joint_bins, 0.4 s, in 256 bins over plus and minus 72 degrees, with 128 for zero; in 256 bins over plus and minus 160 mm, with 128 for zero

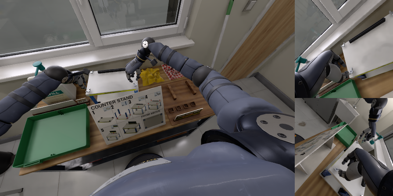R joints 60 27 -57 67 92 -79 -66, 588 -108 256, 1 0 -100, -9 100 0, 10, tips 15 29 125, 16 64 126, 6 44 74, -10 40 66, -21 39 60. L joints 64 39 -74 88 43 -62 49, 646 185 256, 0 0 -100, -100 8 0, 6, tips 15 -31 123, 16 -61 124, 6 -43 74, -10 -40 66, -21 -39 59. Torso joints 835. Base. Head -20 57. Camera 116 -24 773, 51 -19 -84, -34 -94 0

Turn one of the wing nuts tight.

128 128 128 128 128 128 128 19 128 129 128 128 128 128 128 128 128 128 128 128 128 128 128 127 128 128 127 127 129 129 0 129 120 125 130 137 125 128 128 127 128 128 126 128 128 127 128 128 128 128 128 128
